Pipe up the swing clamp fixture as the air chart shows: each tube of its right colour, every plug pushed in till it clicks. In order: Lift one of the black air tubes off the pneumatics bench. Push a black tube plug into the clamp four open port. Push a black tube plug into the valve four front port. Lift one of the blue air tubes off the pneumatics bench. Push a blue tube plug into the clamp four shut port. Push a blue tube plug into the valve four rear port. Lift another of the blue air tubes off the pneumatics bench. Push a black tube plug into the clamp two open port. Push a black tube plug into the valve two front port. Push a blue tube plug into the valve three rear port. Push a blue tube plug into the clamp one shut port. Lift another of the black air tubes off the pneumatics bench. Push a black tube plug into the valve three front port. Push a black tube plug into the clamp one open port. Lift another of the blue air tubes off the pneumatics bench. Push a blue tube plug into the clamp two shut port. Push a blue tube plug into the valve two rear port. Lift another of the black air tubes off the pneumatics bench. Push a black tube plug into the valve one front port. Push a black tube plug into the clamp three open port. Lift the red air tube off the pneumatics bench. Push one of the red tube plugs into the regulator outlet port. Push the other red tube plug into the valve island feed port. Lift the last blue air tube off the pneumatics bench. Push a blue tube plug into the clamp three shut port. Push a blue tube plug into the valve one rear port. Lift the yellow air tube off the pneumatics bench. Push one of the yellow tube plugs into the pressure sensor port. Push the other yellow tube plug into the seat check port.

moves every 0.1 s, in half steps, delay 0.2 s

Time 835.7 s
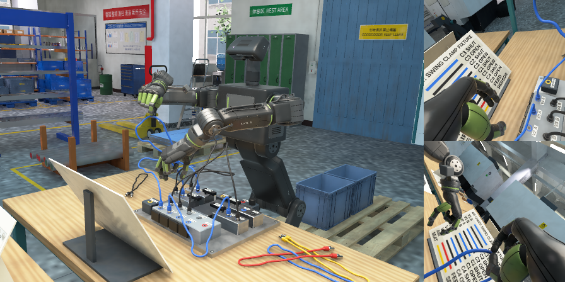C513 R446558583478584451492449415000t517534607i520549608m507545563r490543556l478542551e430553693 L472596544498596527600500507035t515478624i524428625m507428625r490460566l479461559e565546565

R515506467500522500500
R513506473502520501500
R511504478502516501500
R511502483499512502500
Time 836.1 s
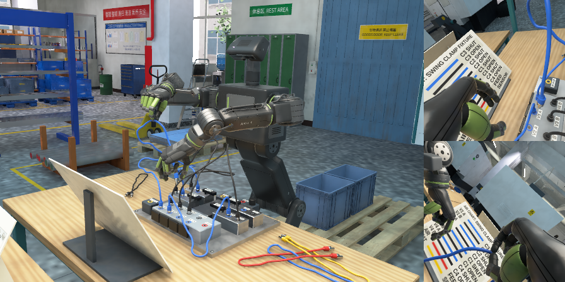C513 R449560574470585457475450417000t517534607i520549608m507545563r490543556l478542551e435553681 L472596544498596527600500507035t515478624i524428625m507428625r490460566l479461559e565546565

R506500490499508502500
R504500495500506500500
hold
hold
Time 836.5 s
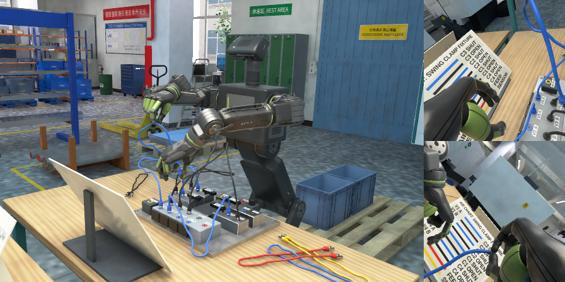C513 R451561571466585460470450419000t517534607i520549608m507545563r490543556l478542551e439552676 L472596544498596527600500507035t515478624i524428625m507428625r490460566l479461559e565546565

hold
hold
hold
R500496506 L500498506
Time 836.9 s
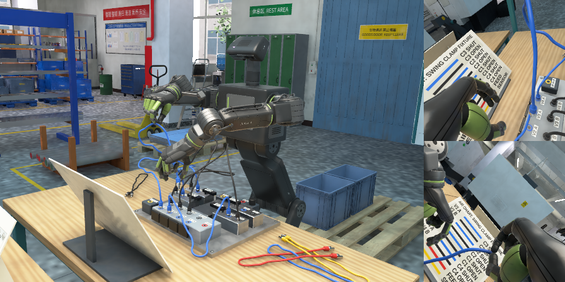C513 R451561570466585460469450419000t517534607i520549608m507545563r490543556l478542551e439553676 L472596544498596527600500507035t515478624i524428625m507428625r490460566l479461559e565546565

hold
hold
hold
hold
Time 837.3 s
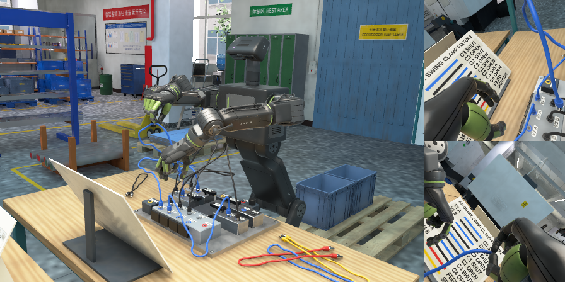C513 R451561571466585460470450419000t517534607i520549608m507545563r490543556l478542551e439552676 L472596544498596527600500507035t515478624i524428625m507428625r490460566l479461559e565546565

hold
hold
hold
hold
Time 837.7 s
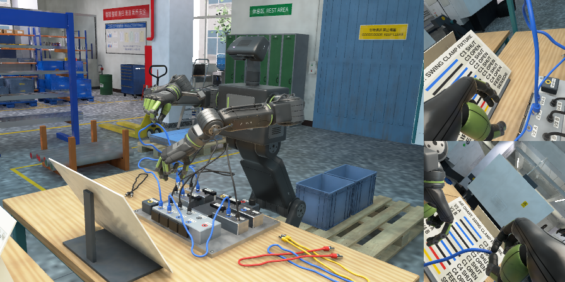C513 R450561571466585460470450419000t517534607i520549608m507545563r490543556l478542551e439552676 L472596544498596527600500507035t515478624i524428625m507428625r490460566l479461559e565546565

hold
hold
hold
hold
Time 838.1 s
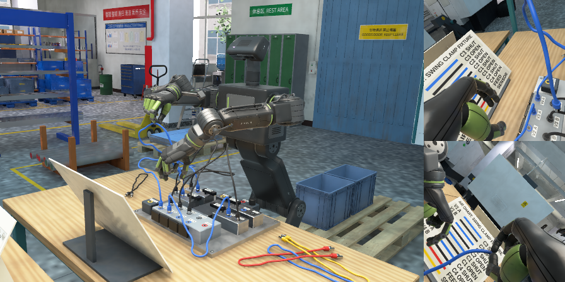C513 R450561571466585460470450419000t517534607i520549608m507545563r490543556l478542551e439552676 L472596544498596527600500507035t515478624i524428625m507428625r490460566l479461559e565546565

hold
hold
hold
hold
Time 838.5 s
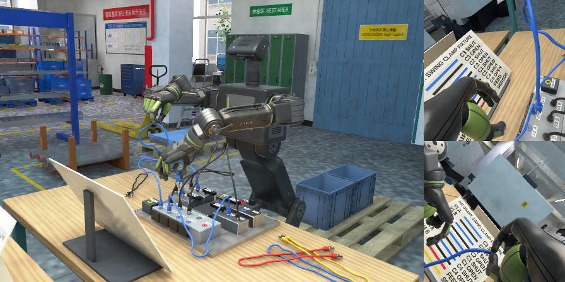C513 R450561571466585460470450419000t517534607i520549608m507545563r490543556l478542551e439552676 L472596544498596527600500507035t515478624i524428625m507428625r490460566l479461559e565546565

hold
hold
hold
hold
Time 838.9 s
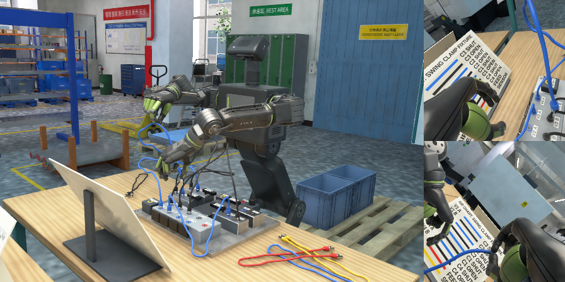C513 R451561571466585460470450419000t517534607i520549608m507545563r490543556l478542551e439552676 L472596544498596527600500507035t515478624i524428625m507428625r490460566l479461559e565546565

hold
hold
hold
hold
